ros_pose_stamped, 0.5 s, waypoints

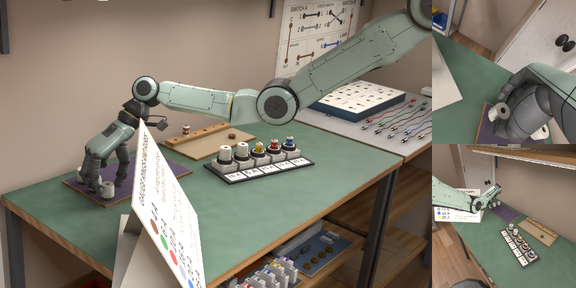R 730 292 55, 0 0 -100, 39 92 0, 38, tips 19 27 148, 31 85 150, 8 85 149, -13 48 80. Base. Camera -130 1282 723, 45 -81 -38, -86 -51 8
pose: {position: {x: 0.7295, y: 0.2916, z: 0.0548}, orientation: {x: -0.201, y: -0.980, z: 0.000, w: 0.001}}
gripper: {position: 0.0384}
thumb: {thumb_x: 0.0195, thumb_y: 0.0272, thumb_z: 0.1485}
index: {index_x: 0.0312, index_y: 0.0848, index_z: 0.1503}
middle: {middle_x: 0.0079, middle_y: 0.0846, middle_z: 0.1494}
ring: {ring_x: -0.0133, ring_y: 0.0485, ring_z: 0.0797}
base: {forward: 0.0000, left: 0.0000, turn_left: 0.000}

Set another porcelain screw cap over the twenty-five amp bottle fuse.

pose: {position: {x: 0.7296, y: 0.2915, z: 0.0541}, orientation: {x: -0.201, y: -0.980, z: 0.000, w: 0.000}}
gripper: {position: 0.0294}
thumb: {thumb_x: 0.0195, thumb_y: 0.0312, thumb_z: 0.1485}
index: {index_x: 0.0312, index_y: 0.0788, index_z: 0.1493}
middle: {middle_x: 0.0079, middle_y: 0.0806, middle_z: 0.1494}
ring: {ring_x: -0.0133, ring_y: 0.0485, ring_z: 0.0798}
